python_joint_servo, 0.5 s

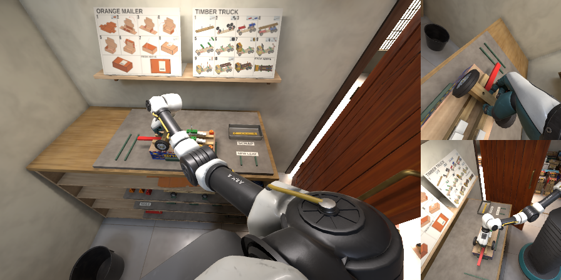R joints 55 -4 50 14 -79 -56, 672 -156 136, 9 -23 -97, 58 80 -14, 13, tips 15 27 125, 15 67 126, 6 44 74, -10 40 66, -21 39 59. Torso joints 445. Base. Head -33 46. Camera 62 -46 689, 58 -37 -72, -54 -84 0
arm.servo_j([0.956, -0.070, 0.879, 0.248, -1.374, -0.972])
arm.gripper.move(0.013)
arm.move_thumb(0.015, 0.027, 0.125)
arm.move_index(0.015, 0.067, 0.126)
arm.move_middle(0.006, 0.044, 0.074)
arm.move_ring(-0.010, 0.040, 0.066)
arm.move_little(-0.021, 0.039, 0.059)
torso.move(0.445)
base.move(0.000, 0.000, 0.000)
head.move(-0.567, 0.800)

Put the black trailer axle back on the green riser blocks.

arm.servo_j([0.955, -0.070, 0.880, 0.248, -1.375, -0.972])
arm.gripper.move(0.000)
arm.move_thumb(0.017, 0.048, 0.118)
arm.move_index(0.019, 0.046, 0.119)
arm.move_middle(0.006, 0.044, 0.071)
arm.move_ring(-0.010, 0.040, 0.063)
arm.move_little(-0.021, 0.039, 0.056)
